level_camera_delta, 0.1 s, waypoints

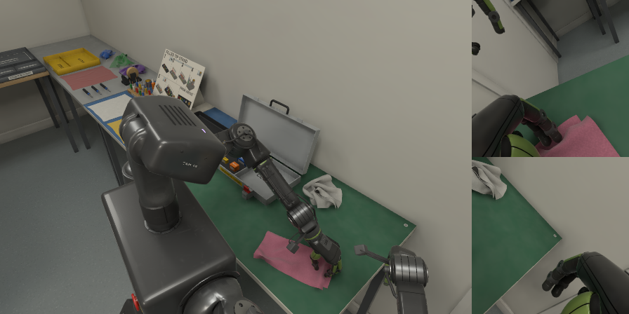R 409 802 483, 5 100 7, 55 -8 83, 41, tips 15 19 124, 24 74 125, 6 75 125, -10 40 66, -21 39 59. L 261 921 569, 1 100 0, -87 0 50, 22, tips 15 -27 124, 24 -61 126, 6 -65 126, -10 -41 63, -22 -40 55. Base. Camera 937, -1 62 79, 100 2 0

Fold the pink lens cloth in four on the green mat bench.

R500500500501501501499t500500500i500501500m500500500r500500499l501500499 L503497498500499500525t500510500i500483499m500488500r500500502l500500503 B500500500
